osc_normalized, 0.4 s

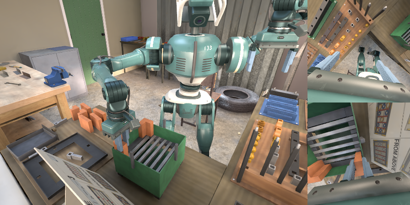R 555 -256 169, 0 0 -100, 91 -42 0, 21. L 340 241 395, 0 0 -100, 0 -100 0, 110. Base. Camera 972 -78 574, -87 -14 -48, -14 99 -2

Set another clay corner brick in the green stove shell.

[0.009, -0.022, -0.062, -0.009, -0.009, 0.001, 0.43, 0.000, 0.000, 0.000, 0.000, 0.000, 0.000, -1.00, 0.000, 0.000, 0.000]
